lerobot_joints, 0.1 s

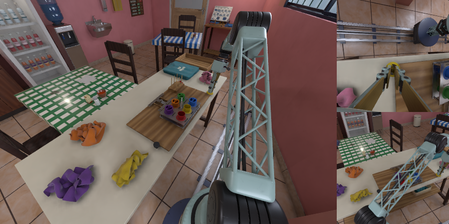R joints 37 61 60 7 76 -63, 793 -523 45, -15 26 -95, -37 88 30, 13. Torso joints 67. Base. Head -22 44. Camera 56 179 700, 66 -27 -70, -38 -93 0
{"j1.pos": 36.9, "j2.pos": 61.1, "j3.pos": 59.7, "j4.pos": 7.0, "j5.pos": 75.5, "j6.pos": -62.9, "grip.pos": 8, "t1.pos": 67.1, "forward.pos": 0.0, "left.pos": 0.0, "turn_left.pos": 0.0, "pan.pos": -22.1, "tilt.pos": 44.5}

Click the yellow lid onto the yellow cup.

{"j1.pos": 36.6, "j2.pos": 59.0, "j3.pos": 61.2, "j4.pos": 7.1, "j5.pos": 76.1, "j6.pos": -62.6, "grip.pos": 0, "t1.pos": 67.2, "forward.pos": 0.1, "left.pos": -0.1, "turn_left.pos": 0.0, "pan.pos": -22.0, "tilt.pos": 44.5}
